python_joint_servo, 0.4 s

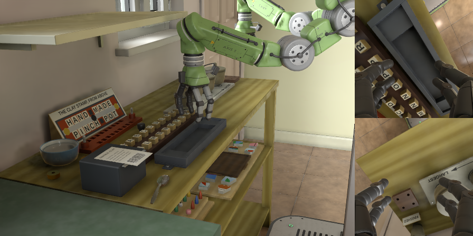R joints 22 -33 94 56 111 159 23, 417 -332 145, 0 1 -100, 42 91 1, 90, tips 19 -53 147, 18 53 147, -18 52 146, -18 -52 146. L joints 28 -36 80 67 121 146 58, 383 358 79, 0 0 -100, -82 57 0, 73, tips 19 45 146, 18 -44 146, -18 -44 146, -18 45 146. Torso joints 696. Base. Camera -61 1462 453, 39 -87 -31, -91 -40 -3
right.servo_j([0.385, -0.573, 1.633, 0.982, 1.931, 2.779, 0.399])
right.gripper.move(0.090)
right.move_thumb(0.019, -0.053, 0.147)
right.move_index(0.018, 0.053, 0.147)
right.move_middle(-0.018, 0.052, 0.146)
right.move_ring(-0.018, -0.052, 0.146)
left.servo_j([0.490, -0.621, 1.397, 1.176, 2.120, 2.549, 1.019])
left.gripper.move(0.073)
left.move_thumb(0.019, 0.045, 0.146)
left.move_index(0.018, -0.044, 0.146)
left.move_middle(-0.018, -0.044, 0.146)
left.move_ring(-0.018, 0.045, 0.146)
torso.move(0.696)
base.move(0.000, 0.000, 0.000)

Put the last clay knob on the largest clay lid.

right.servo_j([0.501, -0.599, 1.635, 0.996, 1.944, 2.755, 0.301])
right.gripper.move(0.091)
right.move_middle(-0.018, 0.053, 0.146)
right.move_ring(-0.018, -0.053, 0.146)
left.servo_j([0.490, -0.620, 1.397, 1.174, 2.119, 2.549, 1.018])
left.gripper.move(0.074)
left.move_thumb(0.019, 0.044, 0.146)
left.move_index(0.018, -0.045, 0.147)
